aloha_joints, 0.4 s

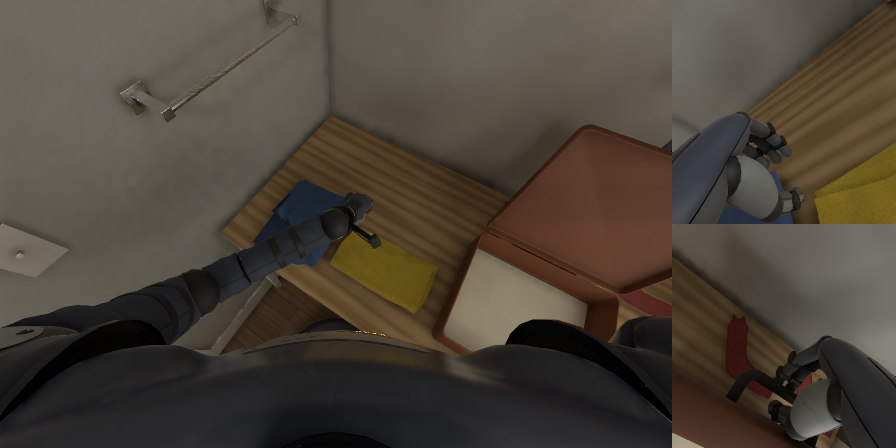R joints 55 69 -31 48 63 -94 3, 446 -678 1168, -42 27 -87, 73 -46 -50, 11, tips 16 34 123, 24 60 125, 6 59 125, -10 42 57, -22 41 51. L joints 24 11 -63 87 -2 -47 40, 486 -81 907, 17 -11 -98, -83 52 -20, 36, tips 15 -21 124, 21 -73 125, 4 -73 125, -13 -73 122, -28 -75 109. Torso joints 898. Base. Head 0 63. Camera 113 -1 1589, 45 0 -89, 0 -100 0
[0.418, 0.194, -1.107, 1.515, -0.041, -0.820, 0.694, 0.38, 0.015, -0.021, 0.124, 0.021, -0.073, 0.125, 0.004, -0.073, 0.125, -0.013, -0.073, 0.122, -0.028, -0.075, 0.109, 0.968, 1.200, -0.537, 0.845, 1.094, -1.642, 0.053, 0.11, 0.016, 0.034, 0.123, 0.024, 0.060, 0.125, 0.006, 0.059, 0.125, -0.010, 0.042, 0.057, -0.022, 0.041, 0.051, 0.898, 0.000, 0.000, 0.000, -0.001, 1.099]

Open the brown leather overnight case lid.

[0.419, 0.194, -1.107, 1.514, -0.041, -0.820, 0.693, 0.37, 0.015, -0.022, 0.124, 0.021, -0.072, 0.125, 0.004, -0.072, 0.125, -0.013, -0.073, 0.122, -0.028, -0.075, 0.109, 1.202, 1.106, -0.596, 0.643, 0.951, -1.690, -0.051, 0.24, 0.015, 0.028, 0.124, 0.024, 0.065, 0.125, 0.006, 0.065, 0.125, -0.010, 0.040, 0.066, -0.021, 0.040, 0.058, 0.898, 0.000, 0.000, 0.000, -0.001, 1.099]
